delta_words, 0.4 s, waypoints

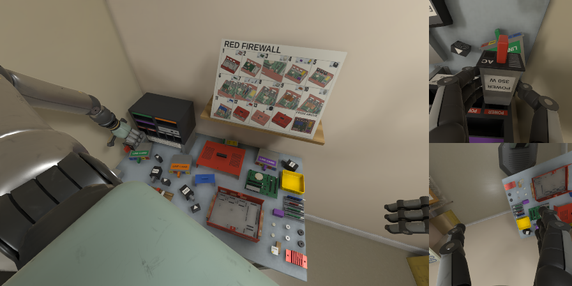R 411 323 44, 0 100 0, -83 0 56, 126, tips 0 -75 145, 23 74 147, 0 74 147, -23 74 147. L -448 644 567, 10 96 26, -95 2 31, 49, tips 0 31 144, 23 -35 147, 0 -35 147, -23 -36 147. Base. Camera 1653, 0 77 64, 100 0 0

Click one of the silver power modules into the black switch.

R right 0 L right 2 up 2 away 2 tipaway 0 close 15t500469488i500519496m500518497r500518497 B500500500
